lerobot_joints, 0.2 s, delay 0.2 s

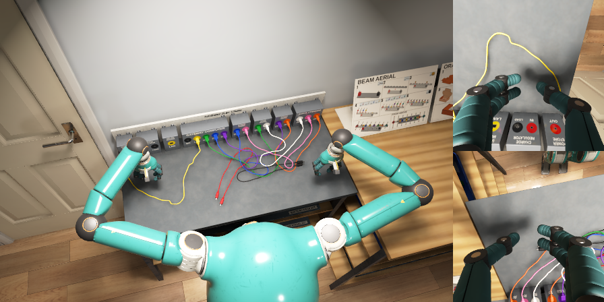R joints 121 104 -82 125 112 -92 -42, 382 -327 144, -1 1 -100, 0 100 1, 27, tips 0 -22 145, 12 22 147, -12 22 147. L joints 94 103 -57 111 108 -94 -50, 427 388 137, 1 -2 -100, -11 99 -2, 23, tips 0 21 146, 12 -19 146, -12 -19 146. Torso joints 410. Base. Camera -244 175 1384, 52 -8 -85, -11 -99 2
{"right_j1.pos": 121.3, "right_j2.pos": 103.6, "right_j3.pos": -81.8, "right_j4.pos": 124.5, "right_j5.pos": 112.3, "right_j6.pos": -91.9, "right_j7.pos": -42.4, "right_grip.pos": 21, "right_thumb_x.pos": 0.0, "right_thumb_y.pos": -22.4, "right_thumb_z.pos": 145.3, "right_index_x.pos": 11.5, "right_index_y.pos": 21.6, "right_index_z.pos": 146.6, "right_middle_x.pos": -11.5, "right_middle_y.pos": 21.6, "right_middle_z.pos": 146.6, "left_j1.pos": 93.7, "left_j2.pos": 103.2, "left_j3.pos": -56.9, "left_j4.pos": 111.2, "left_j5.pos": 108.2, "left_j6.pos": -94.0, "left_j7.pos": -49.6, "left_grip.pos": 18, "left_thumb_x.pos": 0.0, "left_thumb_y.pos": 20.6, "left_thumb_z.pos": 145.6, "left_index_x.pos": 11.5, "left_index_y.pos": -19.4, "left_index_z.pos": 146.2, "left_middle_x.pos": -11.5, "left_middle_y.pos": -19.4, "left_middle_z.pos": 146.2, "t1.pos": 409.8, "forward.pos": 0.0, "left.pos": 0.0, "turn_left.pos": 0.0}

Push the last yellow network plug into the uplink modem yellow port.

{"right_j1.pos": 121.3, "right_j2.pos": 103.6, "right_j3.pos": -81.8, "right_j4.pos": 124.5, "right_j5.pos": 112.3, "right_j6.pos": -91.9, "right_j7.pos": -42.4, "right_grip.pos": 22, "right_thumb_x.pos": 0.0, "right_thumb_y.pos": -22.9, "right_thumb_z.pos": 144.9, "right_index_x.pos": 11.5, "right_index_y.pos": 21.1, "right_index_z.pos": 146.5, "right_middle_x.pos": -11.5, "right_middle_y.pos": 22.1, "right_middle_z.pos": 146.5, "left_j1.pos": 90.5, "left_j2.pos": 97.9, "left_j3.pos": -58.4, "left_j4.pos": 90.0, "left_j5.pos": 102.5, "left_j6.pos": -93.3, "left_j7.pos": -55.9, "left_grip.pos": 19, "left_thumb_x.pos": 0.0, "left_thumb_y.pos": 21.0, "left_thumb_z.pos": 146.0, "left_index_x.pos": 11.5, "left_index_y.pos": -19.6, "left_index_z.pos": 146.3, "left_middle_x.pos": -11.5, "left_middle_y.pos": -19.6, "left_middle_z.pos": 146.2, "t1.pos": 409.8, "forward.pos": 0.0, "left.pos": 0.0, "turn_left.pos": 0.0}
